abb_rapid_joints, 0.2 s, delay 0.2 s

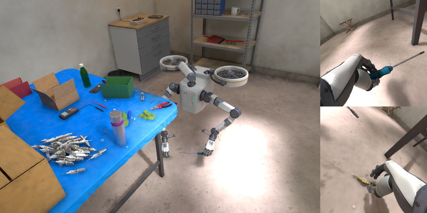R joints 42 26 -102 65 4 -15 73, 401 -59 37, -4 7 -100, 83 55 0, 27, tips 15 26 125, 23 68 126, 6 68 125, -10 40 66, -21 39 60. L joints 13 79 -83 115 -42 -44 147, 302 288 168, 23 -24 -94, -93 -35 -14, 21, tips 15 -27 124, 20 -63 125, 5 -63 126, -12 -61 122, -27 -60 109. Torso joints 9. Camera 1585 867 1658, -64 -52 -56, -59 80 -8
T_ROB_R: MoveAbsJ [42.0,25.9,-102.5,65.0,4.1,-15.0,73.0], vmax, fine, tool0;
T_ROB_R: g_MoveTo 26.9;
T_ROB_R: Set_thumb [15.0,25.9,124.5];
T_ROB_R: Set_index [23.3,67.5,125.7];
T_ROB_R: Set_middle [6.0,68.1,125.4];
T_ROB_R: Set_ring [-9.7,40.0,66.3];
T_ROB_R: Set_little [-21.3,39.0,60.0];
T_ROB_L: MoveAbsJ [13.2,79.4,-83.2,115.0,-41.8,-44.5,146.6], vmax, fine, tool0;
T_ROB_L: g_MoveTo 21.1;
T_ROB_L: Set_thumb [14.9,-27.0,124.4];
T_ROB_L: Set_index [19.9,-63.5,125.2];
T_ROB_L: Set_middle [4.6,-62.7,125.6];
T_ROB_L: Set_ring [-12.3,-61.2,121.8];
T_ROB_L: Set_little [-27.2,-59.7,109.2];
Set_torso [9.3];

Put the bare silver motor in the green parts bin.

T_ROB_R: MoveAbsJ [39.3,24.0,-100.0,59.9,1.9,-12.1,73.1], vmax, fine, tool0;
T_ROB_R: g_MoveTo 26.8;
T_ROB_R: Set_thumb [15.2,25.7,124.5];
T_ROB_R: Set_index [23.3,67.7,125.8];
T_ROB_R: Set_middle [6.0,68.1,125.9];
T_ROB_R: Set_ring [-9.7,40.0,66.8];
T_ROB_R: Set_little [-21.2,39.0,60.1];
T_ROB_L: MoveAbsJ [13.1,79.4,-83.2,115.0,-41.9,-44.4,146.7], vmax, fine, tool0;
T_ROB_L: g_MoveTo 6.6;
T_ROB_L: Set_thumb [15.8,-50.9,116.5];
T_ROB_L: Set_index [19.8,-47.3,119.3];
T_ROB_L: Set_middle [4.2,-58.6,124.3];
T_ROB_L: Set_ring [-11.8,-57.9,121.1];
T_ROB_L: Set_little [-27.1,-59.7,109.2];
